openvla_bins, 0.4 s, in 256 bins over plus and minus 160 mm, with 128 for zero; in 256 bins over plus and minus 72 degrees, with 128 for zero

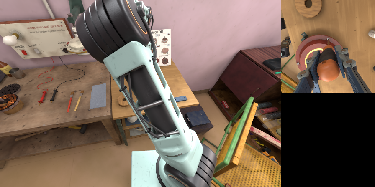R 7 -144 682, 0 63 78, -29 -75 60, 31. Base. Camera 670, 0 -62 -78

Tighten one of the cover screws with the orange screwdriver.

129 129 128 128 71 58 2 128 128 128
